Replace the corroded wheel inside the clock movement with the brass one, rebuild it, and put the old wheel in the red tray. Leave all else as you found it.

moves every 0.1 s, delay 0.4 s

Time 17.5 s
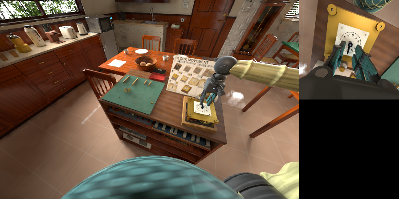C546 R581612358500600500404500528029e671549278

R499513500
R499513499
R499509499
hold
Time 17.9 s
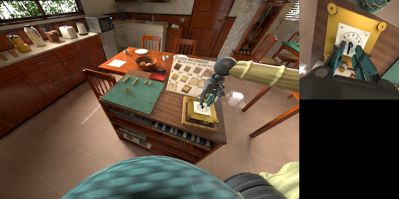C546 R581612358500600500404500528029e671549278

R500501500
R500500500500500500480
hold
hold
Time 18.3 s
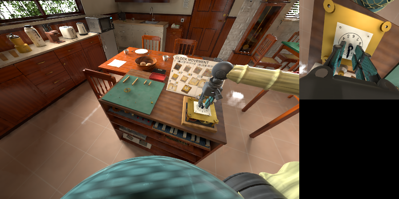C546 R581618358500600500404500527029e671550279

R499499500
hold
hold
hold
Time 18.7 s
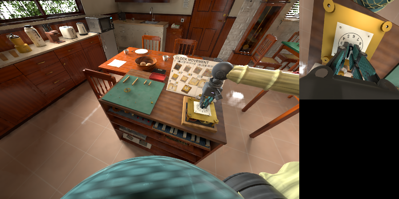C546 R581618358500600500404500527013e671550279

R500495500
R500490500
R499486500
R499482500
R496478502
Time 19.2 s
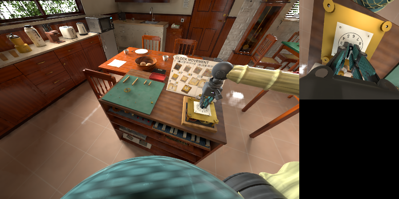C546 R581617358500600500404500527013e671550279

R490478506
R478489514e484469523
R467502522e475462537
R460511528e468461545
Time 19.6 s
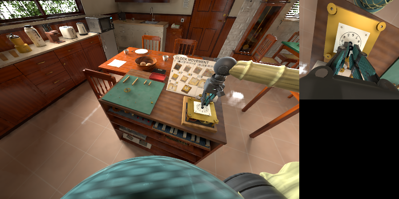C546 R581611358500600500404500528013e671548278

R458514529e464466547
R457515529e462472546
R457515529e461479545
R457515529501501501500e461485544
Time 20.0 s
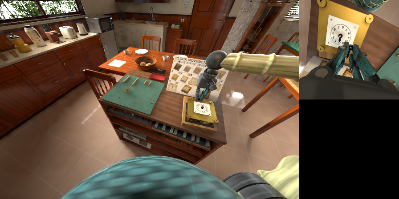C546 R570608365501600500404501527013e664535288

R458515529e460490543
R457516530e459493542
R457516529e458497540
R457516529e458500538
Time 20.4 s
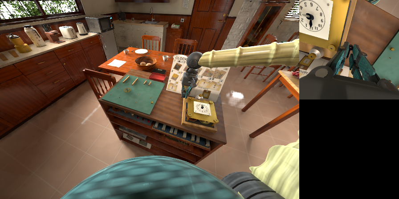C546 R551614378501600499404501527013e646521309

R458516530e458503536
R459516529e457505534
R460516528e459508531
R464514524e465509526
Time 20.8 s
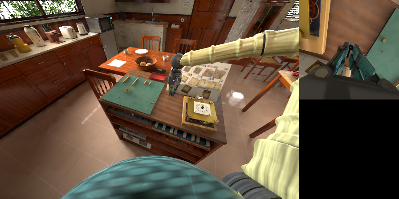C546 R533621391501600499404501528013e628518327

R471514520e472509520
R480518515e478510516
R487522510e484512513
R494525505e490513510
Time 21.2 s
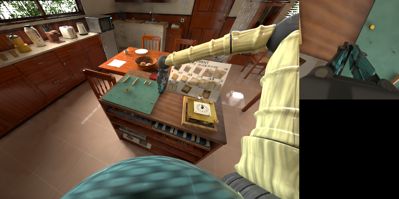C546 R515628403501600499404501528013e609520342

R498524501e495511507
R500517500e498508505
R500508500e499503502
Re500502501
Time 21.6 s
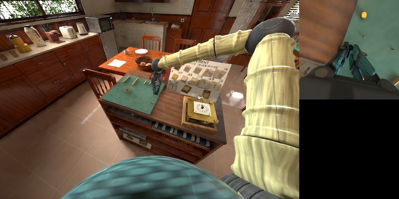C546 R507637409500600500404500528013e598524350

hold
hold
hold
R500500500500500500500
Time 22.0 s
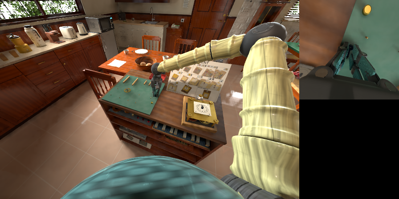C546 R507643409500600501404500528013e596528353

hold
hold
hold
R500500500500500500517
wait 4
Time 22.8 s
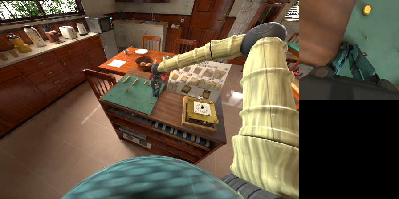C546 R507643409500600501404500528013e596528352

hold
R500497499
R500489499
R502479498
R507471494e512487489
R516470488e521487484
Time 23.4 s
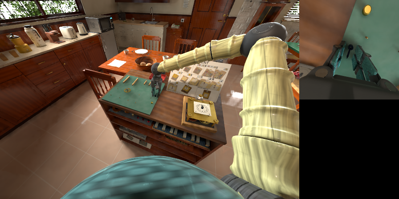C546 R507643409500600501404500528030e596528352

R527476482e529489479
R535482476e536491474
R539485473e540493471
R540484471499500499500e541494469
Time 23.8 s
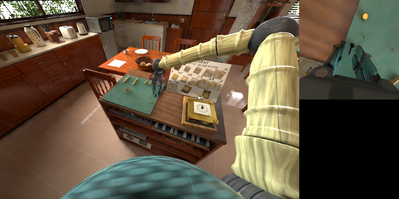C546 R509633407500600501404500528030e599524349

R540484471e541497467
R540485472e541500465
R540485472
R540485472
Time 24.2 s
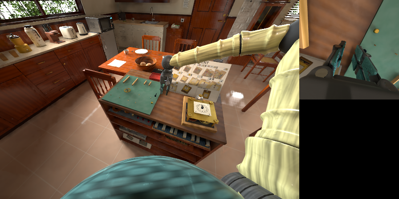C546 R525625397500600501404499528030e615519338

R540485472e540509460
R540485472e540514458
R540485472e539517456
R540485472e538521455
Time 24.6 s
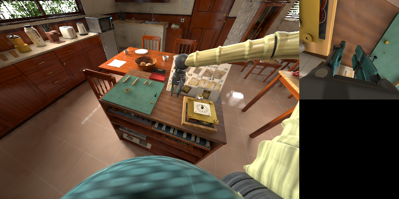C546 R542618384500600501404500528030e633519322

R539485472e536525455
R537486474e532529458
R533489477
R527493481
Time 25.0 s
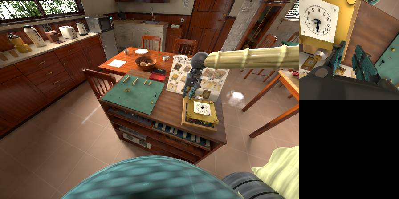C546 R560612372500600501404500528030e651524304

R520501486
R514509491
R508516495
R503517498
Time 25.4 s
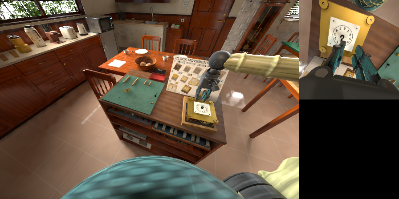C546 R575607362500600501404499528030e666538285

R500509499
R499502499500499500500
hold
R499499500500500500500
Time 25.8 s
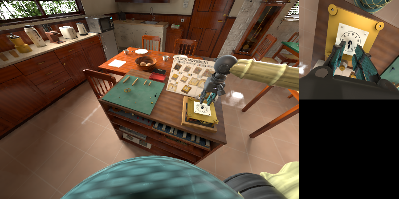C546 R581611358500600500404500528030e670547278

R500503501500501500500
R500514500
R500521500500502500500
R499517500
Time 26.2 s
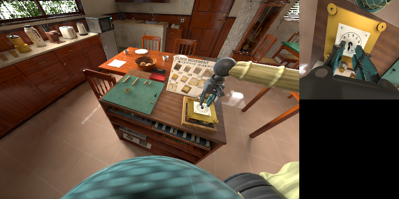C546 R581613358500600500404500527030e671548278

R499509500
R499503499
hold
hold
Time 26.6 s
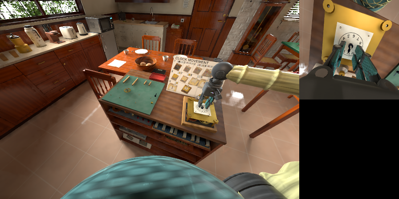C546 R581619358500600500405500530030e671549279

R500500500500500500479
hold
hold
hold
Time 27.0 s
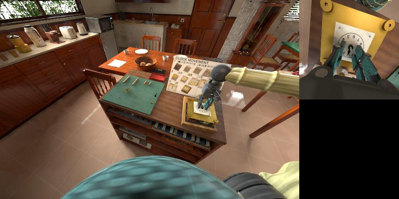C546 R581621358500600500405500530030e671550279

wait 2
R499493500
R499486500
R499480500e500500499
R499477500e500496498
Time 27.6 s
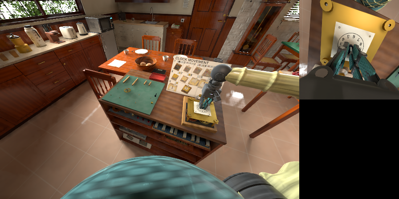C546 R581621358500600500405500530013e671550279

R495475501e497489502
R489476502e493480507
R474489504e486469519
R461502506e477461531
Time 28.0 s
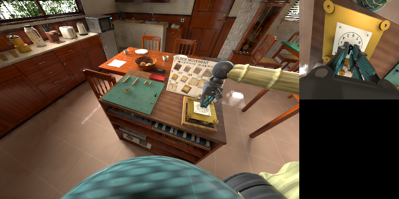C546 R581615358500600500405500530013e671549279

R453511507e470460539
R449514508e466464543
R448515507500499501500e463469545
R448516507e461474545
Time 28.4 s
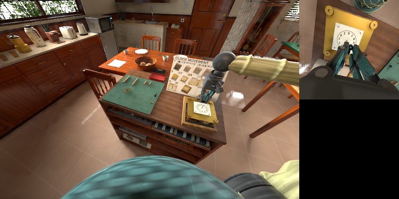C546 R575607359500600500405500530013e667541283

R449516508e459478543
R449515508e457482543
R448515508e456487542
R448516508e454490540
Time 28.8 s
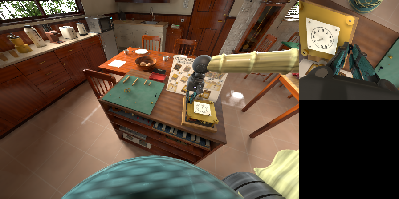C546 R554612362502600500404502529013e652523301

R449516508e453493538
R449515508e452496536
R449515508e452498534
R451515508e454501530
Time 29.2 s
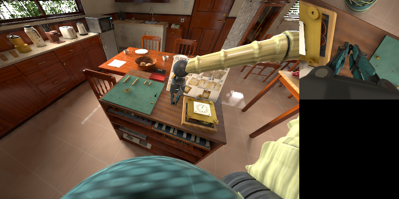C546 R532619366501600500404501529013e632515321

R457514507501499501500e459503526
R465514505e467505520
R475517504e474507517
R484522503e481510514
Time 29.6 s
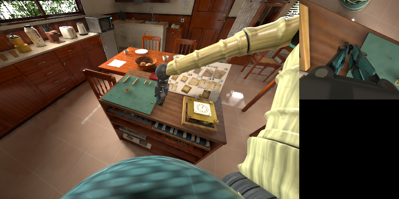C546 R510626369501600499404501529013e610512337

R492524502e487512512
R497524500e492512509
R500516500
R500508500
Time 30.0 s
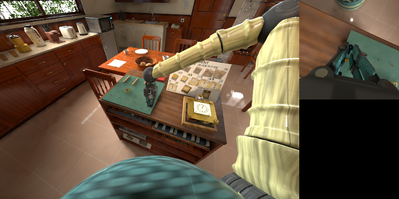C546 R494633371501600500404501528013e594514346

R500502500
hold
hold
R500501500500500500517
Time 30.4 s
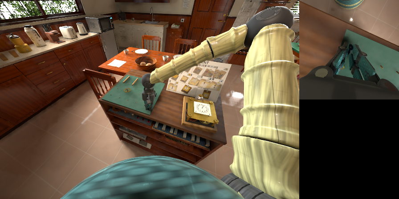C546 R492642372500600500404500528013e590518350

hold
hold
hold
hold
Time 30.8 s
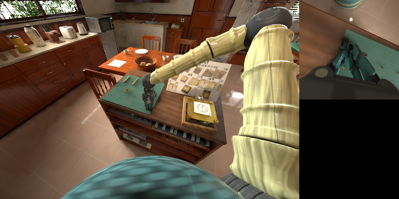C546 R492643372500600500404500528013e590518350

hold
R499495500
R499485500
R504475499e511489490
R513469496e521488485
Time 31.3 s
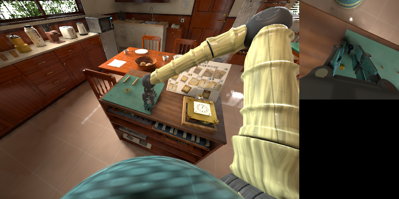C546 R492643372500600500404500528030e590518350

R525471495500500500540e531489480
R538477492500500500540e541492474
R545482490499500500540e546497471
R548482490499500499540e549500468
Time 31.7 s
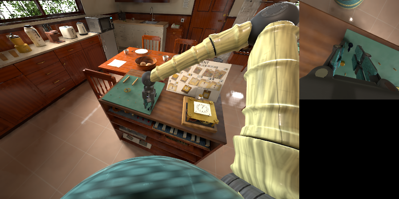C546 R493637372500600500404500528030e592515348

R549482490500500499540e549502465
R548483490500500499540e548504464
R548483490499500500540e547507461
R549484490499500499527e547510459
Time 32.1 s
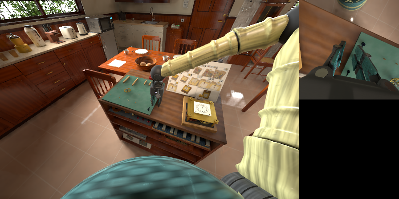C546 R508626369500600500404500528030e609512337

R549484489e545515459
R550485490500500499500
R550487490
R550488489e540529455
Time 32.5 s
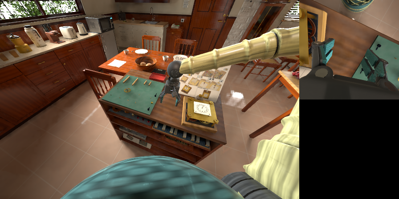C546 R529619365499600500404499528095e632514321

R549489490e537535457
R547491491e533538459
R542494492e527538465
R535497493
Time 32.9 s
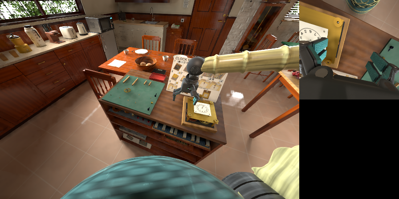C546 R551612360499600501404499527112e652523301

R525504495
R516515497
R509522498
R503524499
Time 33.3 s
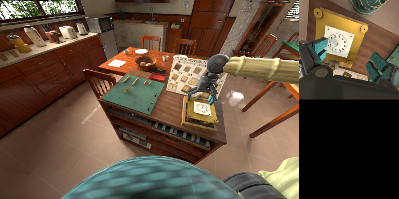C546 R571608356499600501404499528112e667540283

R500519499
R499509500
hold
hold
